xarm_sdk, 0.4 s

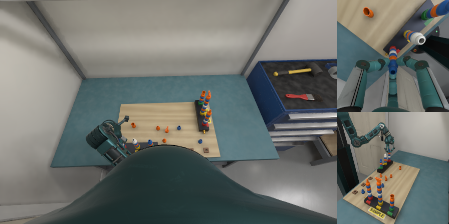R 357 239 170, 1 0 -100, -98 -19 -1, 18, tips 0 -17 150, 15 9 150, -15 9 150. Base. Camera 93 -6 868, 51 -3 -86, -5 -100 0
arm.set_servo_cartesian([357.3, 238.9, 169.6, -179.4, 0.1, -78.8])
arm.set_gripper_position(102)
arm.move_thumb(0.0, -16.8, 150.2)
arm.move_index(14.9, 8.6, 149.9)
arm.move_middle(-15.2, 8.8, 149.8)
base.move(0.0, 0.0, 0.0)

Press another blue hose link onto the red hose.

arm.set_servo_cartesian([358.2, 238.0, 179.8, -180.0, -0.2, -78.8])
arm.set_gripper_position(121)
arm.move_thumb(0.0, -18.9, 149.6)
arm.move_index(16.3, 8.8, 150.3)
arm.move_middle(-16.6, 9.0, 150.1)
base.move(-0.2, 0.0, 0.0)
